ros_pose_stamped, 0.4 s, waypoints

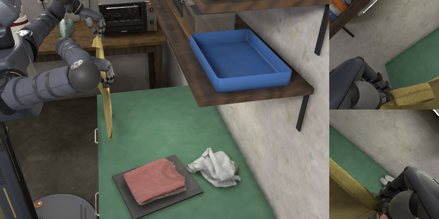R 404 -57 1161, 15 -1 -99, 99 1 15, 0, tips 14 39 125, 22 52 126, 2 52 126, -12 47 122, -28 49 109. L 403 252 1249, 15 0 -99, -99 0 -15, 0, tips 14 -39 125, 22 -50 126, 4 -50 125, -12 -47 122, -27 -49 109. Base. Camera 389 -1311 1856, 16 81 -56, 98 -21 -2
right_pose: {position: {x: 0.4040, y: -0.0574, z: 1.1612}, orientation: {x: 0.703, y: 0.707, z: 0.049, w: 0.057}}
right_gripper: {position: 0.0000}
right_thumb: {thumb_x: 0.0137, thumb_y: 0.0387, thumb_z: 0.1247}
right_index: {index_x: 0.0221, index_y: 0.0522, index_z: 0.1263}
right_middle: {middle_x: 0.0021, middle_y: 0.0515, middle_z: 0.1264}
right_ring: {ring_x: -0.0125, ring_y: 0.0471, ring_z: 0.1220}
right_little: {little_x: -0.0280, little_y: 0.0494, little_z: 0.1094}
left_pose: {position: {x: 0.4031, y: 0.2525, z: 1.2487}, orientation: {x: -0.705, y: 0.705, z: -0.051, w: 0.053}}
left_gripper: {position: 0.0000}
left_thumb: {thumb_x: 0.0142, thumb_y: -0.0389, thumb_z: 0.1252}
left_index: {index_x: 0.0217, index_y: -0.0501, index_z: 0.1256}
left_middle: {middle_x: 0.0045, middle_y: -0.0499, middle_z: 0.1248}
left_ring: {ring_x: -0.0124, ring_y: -0.0470, ring_z: 0.1220}
left_little: {little_x: -0.0272, little_y: -0.0486, little_z: 0.1094}
base: {forward: 0.0000, left: 0.0000, turn_left: 0.000}

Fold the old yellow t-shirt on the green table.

right_pose: {position: {x: 0.4395, y: -0.0579, z: 1.1505}, orientation: {x: 0.703, y: 0.705, z: 0.067, w: 0.069}}
right_gripper: {position: 0.0003}
right_thumb: {thumb_x: 0.0189, thumb_y: 0.0733, thumb_z: 0.1076}
right_index: {index_x: 0.0185, index_y: 0.0293, index_z: 0.1153}
right_middle: {middle_x: 0.0044, middle_y: 0.0411, middle_z: 0.1206}
right_ring: {ring_x: -0.0125, ring_y: 0.0479, ring_z: 0.1220}
right_little: {little_x: -0.0278, little_y: 0.0499, little_z: 0.1093}
left_pose: {position: {x: 0.4380, y: 0.2522, z: 1.2380}, orientation: {x: -0.704, y: 0.704, z: -0.065, w: 0.067}}
left_gripper: {position: 0.0005}
left_thumb: {thumb_x: 0.0197, thumb_y: -0.0747, thumb_z: 0.1075}
left_index: {index_x: 0.0188, index_y: -0.0307, index_z: 0.1170}
left_middle: {middle_x: 0.0049, middle_y: -0.0419, middle_z: 0.1205}
left_ring: {ring_x: -0.0124, ring_y: -0.0476, ring_z: 0.1219}
left_little: {little_x: -0.0271, little_y: -0.0485, little_z: 0.1094}
